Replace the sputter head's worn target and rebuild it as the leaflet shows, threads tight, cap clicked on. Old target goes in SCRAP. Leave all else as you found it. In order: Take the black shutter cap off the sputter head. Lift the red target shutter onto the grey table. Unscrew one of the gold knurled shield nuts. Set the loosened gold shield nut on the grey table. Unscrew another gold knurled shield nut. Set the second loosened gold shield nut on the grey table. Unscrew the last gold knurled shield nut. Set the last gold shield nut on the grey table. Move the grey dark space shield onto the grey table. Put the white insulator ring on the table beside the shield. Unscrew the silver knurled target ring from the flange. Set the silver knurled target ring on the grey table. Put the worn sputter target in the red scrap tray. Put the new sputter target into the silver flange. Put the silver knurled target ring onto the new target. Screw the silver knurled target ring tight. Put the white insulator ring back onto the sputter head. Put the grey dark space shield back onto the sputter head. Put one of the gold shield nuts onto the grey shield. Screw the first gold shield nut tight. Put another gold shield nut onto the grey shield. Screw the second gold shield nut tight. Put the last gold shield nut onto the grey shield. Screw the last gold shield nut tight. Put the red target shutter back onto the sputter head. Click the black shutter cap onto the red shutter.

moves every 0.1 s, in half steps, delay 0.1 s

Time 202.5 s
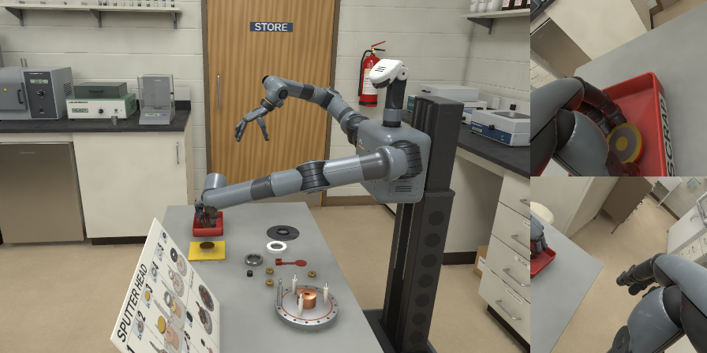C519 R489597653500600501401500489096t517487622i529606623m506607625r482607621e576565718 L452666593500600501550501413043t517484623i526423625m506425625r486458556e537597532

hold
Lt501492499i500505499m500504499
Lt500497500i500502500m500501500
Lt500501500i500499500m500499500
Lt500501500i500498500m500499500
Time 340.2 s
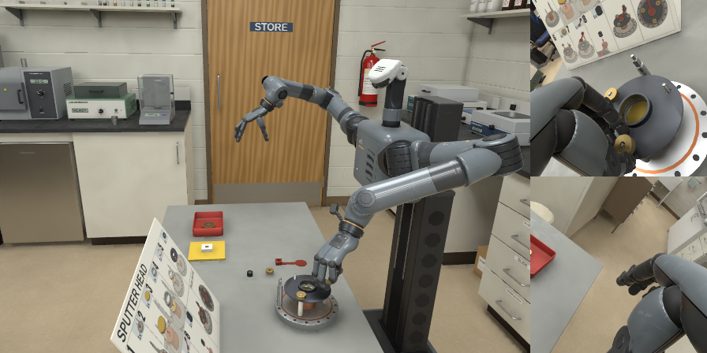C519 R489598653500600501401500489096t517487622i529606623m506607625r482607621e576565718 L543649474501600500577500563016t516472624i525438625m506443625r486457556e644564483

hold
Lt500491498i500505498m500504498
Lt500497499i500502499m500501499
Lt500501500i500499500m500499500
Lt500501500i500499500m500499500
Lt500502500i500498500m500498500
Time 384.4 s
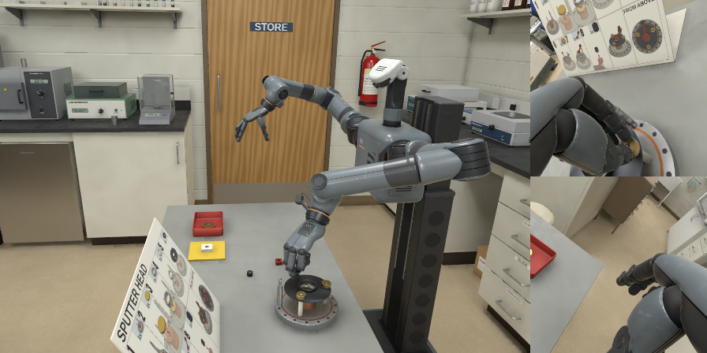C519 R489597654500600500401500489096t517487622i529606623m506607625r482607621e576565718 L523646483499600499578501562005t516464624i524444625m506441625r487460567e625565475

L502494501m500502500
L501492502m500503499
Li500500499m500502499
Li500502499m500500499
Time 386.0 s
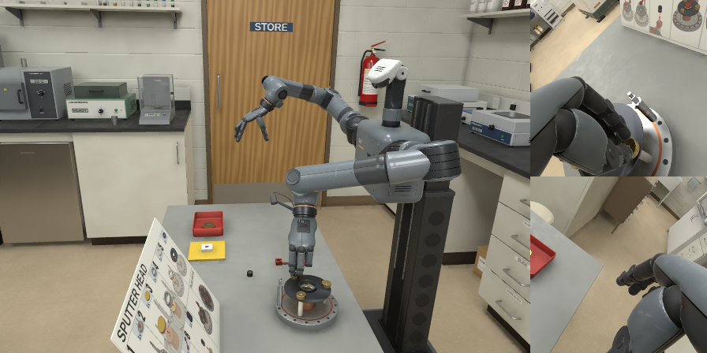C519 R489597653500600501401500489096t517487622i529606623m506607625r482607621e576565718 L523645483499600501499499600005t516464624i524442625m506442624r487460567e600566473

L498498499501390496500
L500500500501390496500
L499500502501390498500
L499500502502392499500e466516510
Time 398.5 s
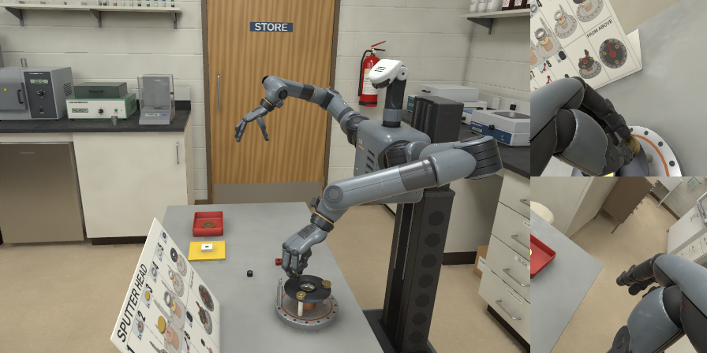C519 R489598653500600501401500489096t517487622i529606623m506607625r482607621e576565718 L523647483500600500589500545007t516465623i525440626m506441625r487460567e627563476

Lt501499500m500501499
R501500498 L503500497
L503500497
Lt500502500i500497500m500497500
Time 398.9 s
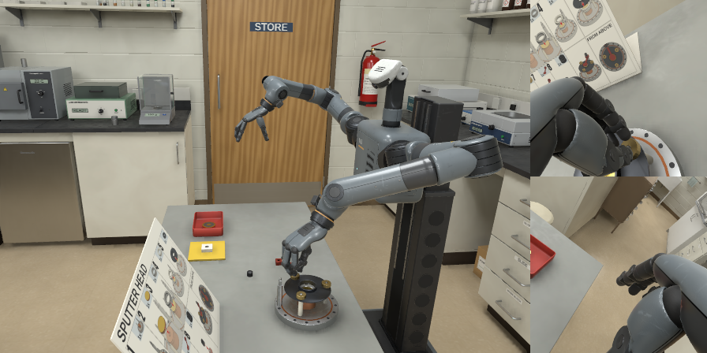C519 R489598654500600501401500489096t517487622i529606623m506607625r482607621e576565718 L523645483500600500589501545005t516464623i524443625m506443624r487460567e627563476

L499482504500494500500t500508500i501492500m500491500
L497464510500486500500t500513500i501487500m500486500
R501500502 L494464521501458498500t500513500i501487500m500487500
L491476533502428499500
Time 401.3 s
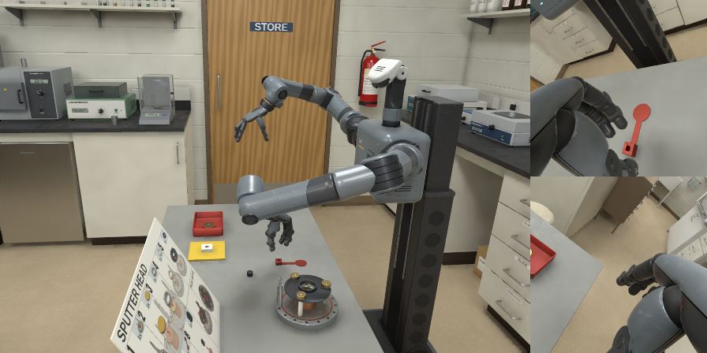C519 R489598653500600501401500489096t517487622i529606623m506607625r482607621e576565718 L514647520500600499436499423036t516479623i526427625m506427624r487460567e574576479

L489520534502408501500
L489518532501418502500
L494512523501444502500
L499506510501476502500
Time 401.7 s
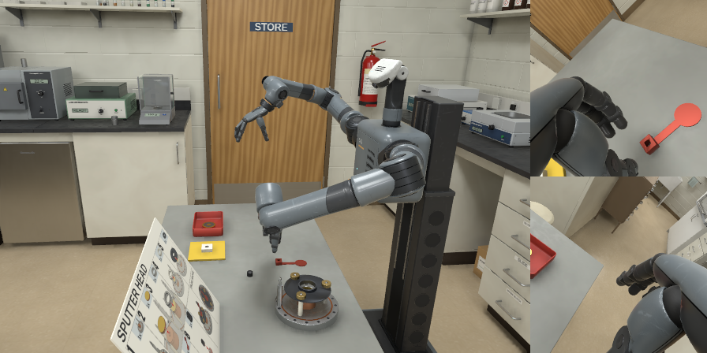C519 R489598653500600501401500489096t517487622i529606623m506607625r482607621e576565718 L511651528501600499499499400036t516479623i526427625m506427624r487460567e584575475

hold
hold
L504514501501502502500
L510528503501504502500
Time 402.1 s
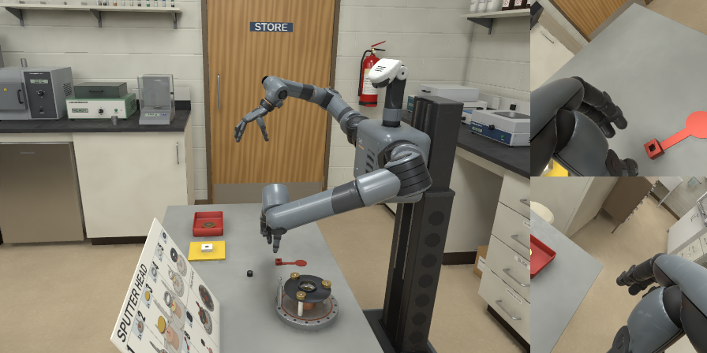C519 R489598653500600501401500489096t517487622i529606623m506607625r482607621e576565718 L511652529500600500509500400036t516479623i526427625m506427624r487460567e586575474

L515540504500506500500
L515544504500506500500
L512544503
L508538502
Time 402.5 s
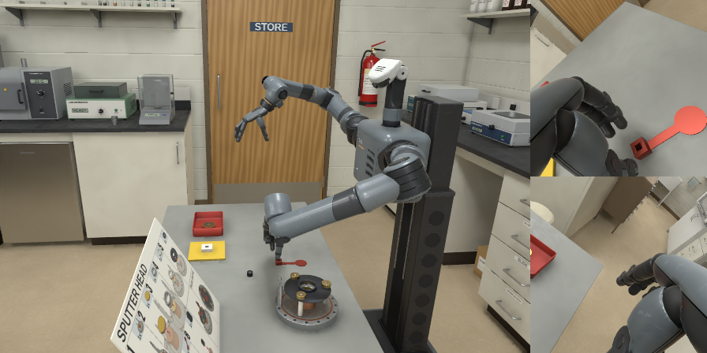C519 R489598653500600501401500489096t517487622i529606623m506607625r482607621e576565718 L514660530500600500506500400036t516479623i526427625m506427624r487460567e586577474

L504532501e489506503
L502522501
L500512500
hold
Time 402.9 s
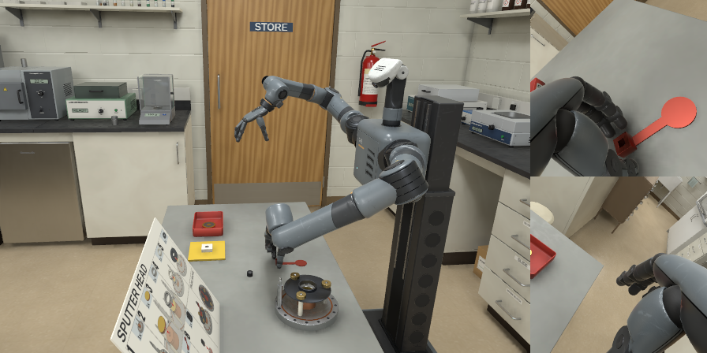C519 R489598653500600501401500489096t517487622i529606623m506607625r482607621e576565718 L515667531500600501505501400036t516479623i526427625m506427624r487460567e584579474

hold
hold
Lt500498500i500502500m500502500
Lt500496500i500505500m500504500
hold
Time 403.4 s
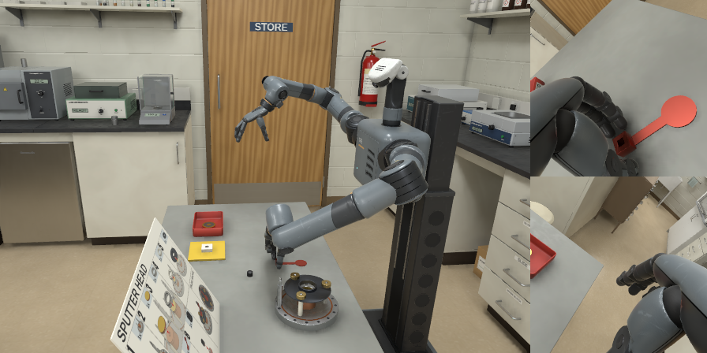C519 R489598653500600501401500489096t517487622i529606623m506607625r482607621e576565718 L515667531499600500506500400035t517479623i526428625m506428624r487460567e584579474

Lt500496500i500505500m500504500
Lt500496500i500505500m500504500
Lt500496500i500505500m500504501
Lt500495500i500505500m500504501
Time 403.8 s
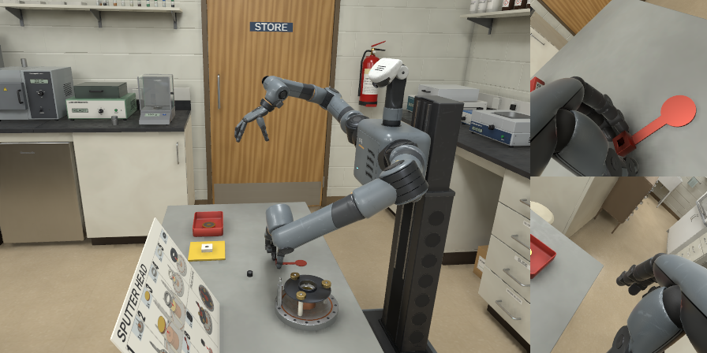C519 R489598653500600501401500489096t517487622i529606623m506607625r482607621e576565718 L515667531499600500506500400028t516478624i525434625m506433624r487460567e584579474

Lt500495500i500505500m500504500
Lt500494500i500505500m500506500
Lt501494500i500505500m500505500
Lt501493500i500505500m500505500
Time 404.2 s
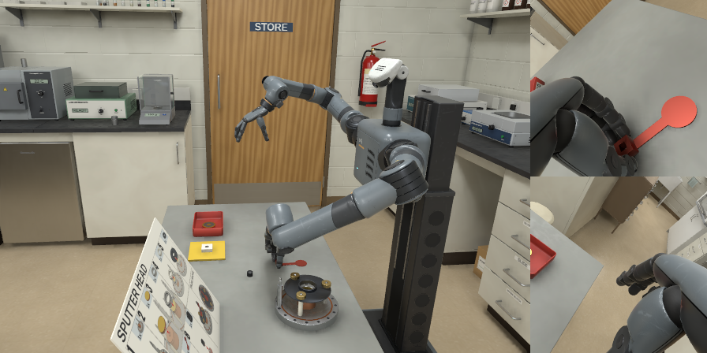C519 R489598653500600501401500489096t517487622i529606623m506607625r482607621e576565718 L515667531499600500506500400020t516475624i525440625m506439625r487460567e584579474

Lt501498500i500500499m500506500
Li500500499
Lt501492498i500504499m500501499
Lt501485497i499507499m500503498r500500498
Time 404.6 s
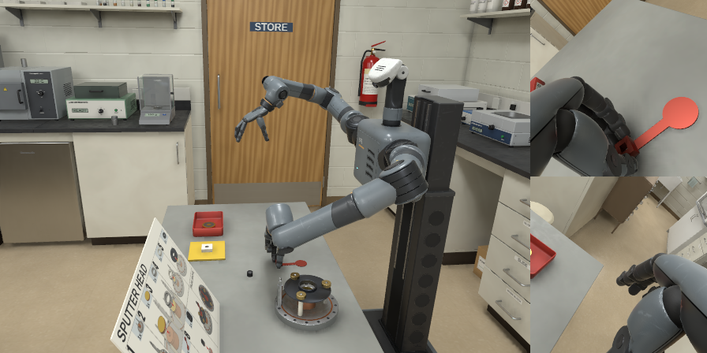C519 R489598653500600501401500489096t517487622i529606623m506607625r482607621e576565718 L515667531499600500506500400018t517476624i525441624m506443626r487460567e584579474

Lt501479495i499509498m500505497r500500497
Lt502479494i499510497m500507496
L500500500m500508496r500500497
L500496500r500500497
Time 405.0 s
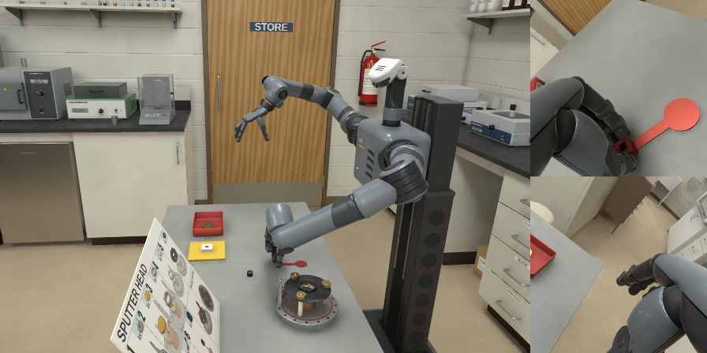C519 R489598653500600501401500489096t517487622i529606623m506607625r482607621e576565718 L515667531499600500506500400014t516473624i525442625m506442625r487460564e584579474

L500486500t502481495i499511496
L502476501t502486497i499509497m500506497r500500497
L502470501
L501468502500502500500r500500497
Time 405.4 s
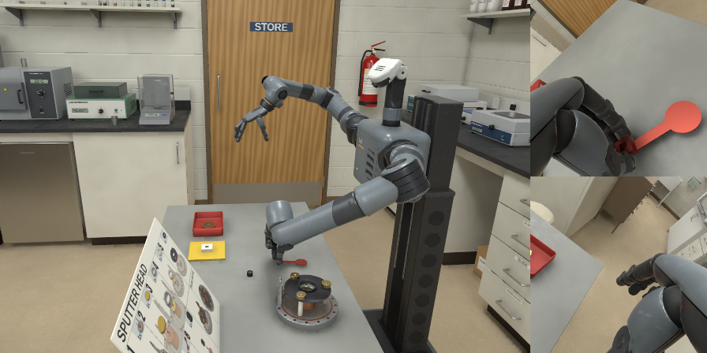C519 R489598653500600501401500489096t517487622i529606623m506607625r482607621e576565718 L515663531499600500506500400015t516473624i524442625m506442625r487460560e586577474

L500478500i499508497r500499497
hold
hold
Lr500499499
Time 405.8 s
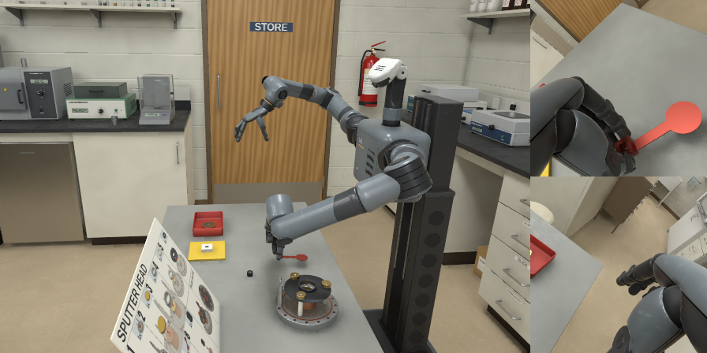C519 R489598653500600501401500489096t517487622i529606623m506607625r482607621e576565718 L515660531499600500505500400015t516473624i524442625m506442624r487459557e586576474

L501498498
L501486482
L498472462500498500500
L499458442
L499448427501498498500
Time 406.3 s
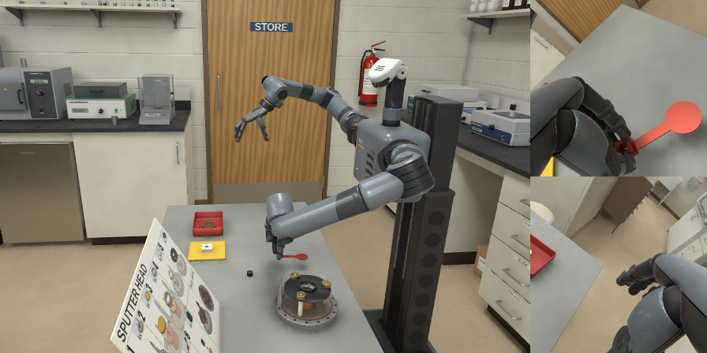C519 R489598653500600501401500489096t517487622i529606623m506607625r482607621e576565718 L515657527499600500505500400015t516473624i524442625m506442624r486458556e588575474

L496438414501496496500t503484496i499509497r500499500
L497432404t503483496
L497438396501498498500t503481495i499510496m500507497
L497448389501496496500i499511496
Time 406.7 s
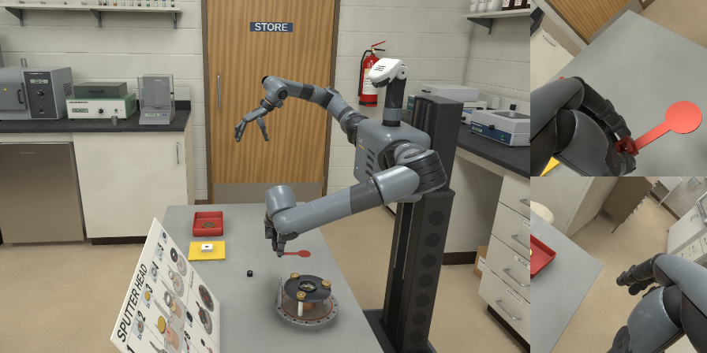C519 R489598653500600501401500489096t517487622i529606623m506607625r482607621e576565718 L514644508501600501508501400015t516473624i524442625m506442624r486457556e595572473

L497466387501496496500
L496482391499496498500
L496496406499498498500
L497506425
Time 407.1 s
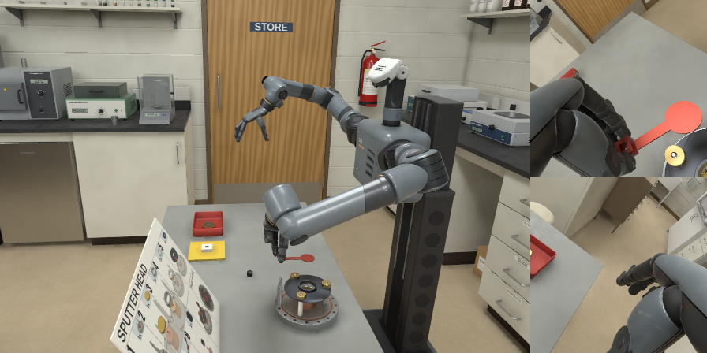C519 R489598653500600501401500489096t517487622i529606623m506607625r482607621e576565718 L513636484503600502511502401014t516473624i524442625m506442625r486457556e595572473

L498520452499498498500
L498526477
L498518493t503483496i499510497m500506498
L500508500t503486496i499509497m500505498
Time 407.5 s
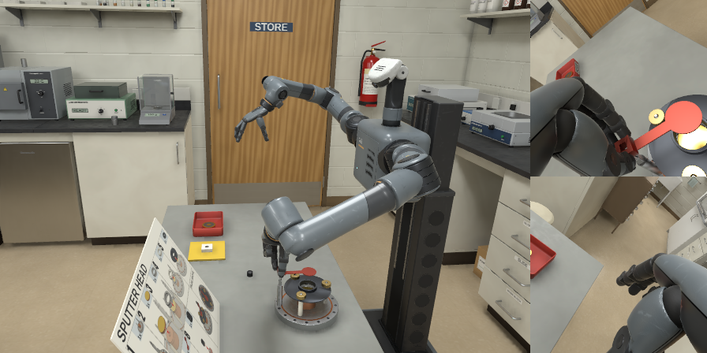C519 R489598653500600501401500489096t517487622i529606623m506607625r482607621e576565718 L512639473504600502512502401014t516473624i524442625m506442625r486457556e591575473

hold
hold
Lt503486497
hold
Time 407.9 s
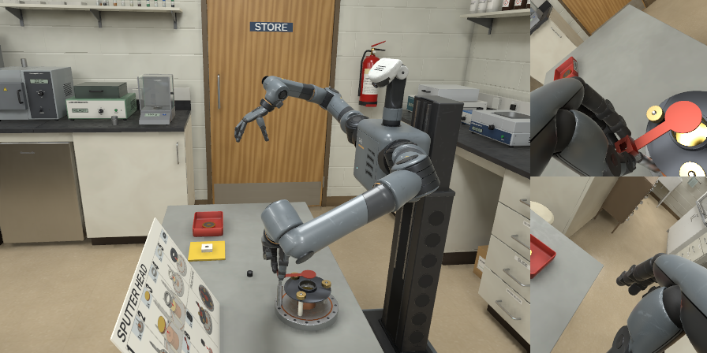C519 R489598653500600501401500489096t517487622i529606623m506607625r482607621e576565718 L512640473504600502512501401015t516473624i524442625m506442625r486457556e590575473

L500498500
L499496502
hold
hold
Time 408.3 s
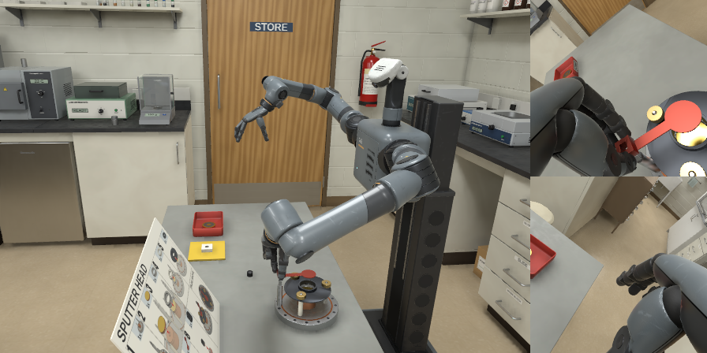C519 R489598653500600501401500489096t517487622i529606623m506607625r482607621e576565718 L512640473504600502512501401015t516473624i524442625m506442625r486457556e590575473

hold
L499506498499502504500
L499510498496502507500
L501510496500500508500
L503508495506500510500
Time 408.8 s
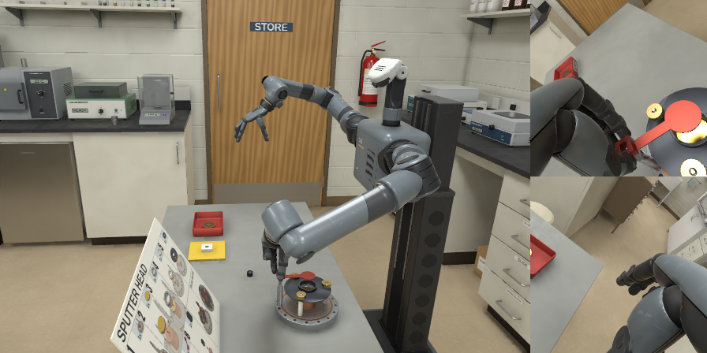C519 R489598653500600501401500489096t517487622i529606623m506607625r482607621e576565718 L512641473502600500511500401015t516473624i524442625m506442625r486457556e591575473

L505508497506500508500
L503506497
L501506498501500502500
Lt502485496i499510496
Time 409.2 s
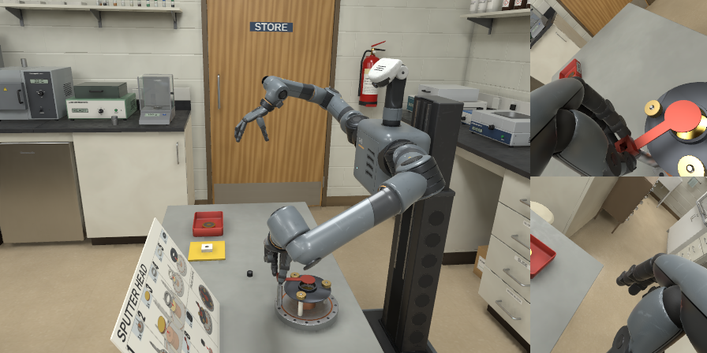C519 R489598653500600501401500489096t517487622i529606623m506607625r482607621e576565718 L512642472497600504511504401015t517473624i524442625m506442625r486457556e593576472

L500504500t502486496
L498502501
L497502503t502486497
L495502503499500498500e493494504
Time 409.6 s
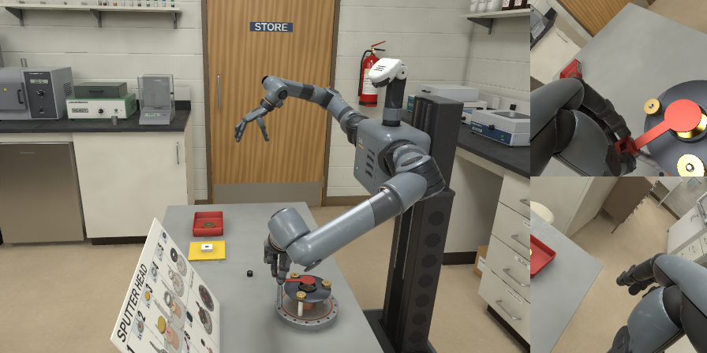C519 R489598653500600501401500489096t517487622i529606623m506607625r482607621e576565718 L512643472496600504511505401015t516473624i524442625m506442625r486457556e593576472

hold
L498502501497500495500t503483496
L500504500495500495500t503482495i499510496
L500504500495500495500t503480495i499511496m500505498
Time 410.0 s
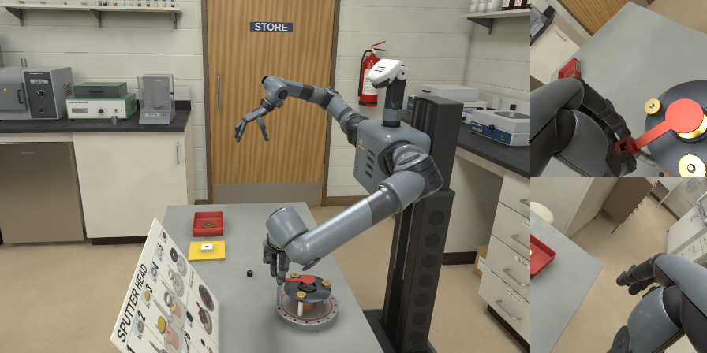C519 R489598653500600501401500489096t517487622i529606623m506607625r482607621e576565718 L512643473498600503511503401014t516473624i524443625m506443624r486457556e592575473

hold
Lt503481495
Li499512496
hold
hold
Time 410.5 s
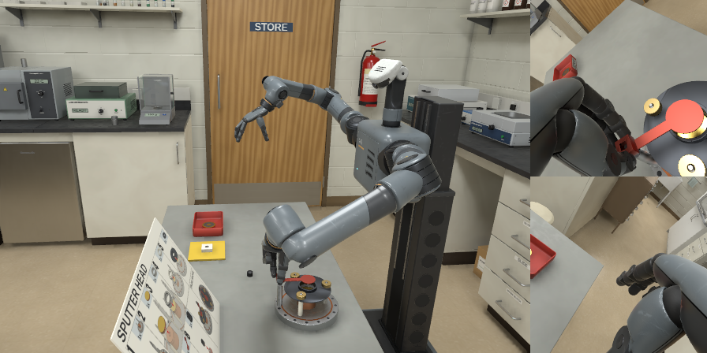C519 R489598653500600501401500489096t517487622i529606623m506607625r482607621e576565718 L512643473500600500511500401014t517473624i524442625m506443624r486457556e591575473

L502500501
L502496501
L500490500499496502500t502484496i499511496
L500488500497494503500t502487497i499510497m500503499
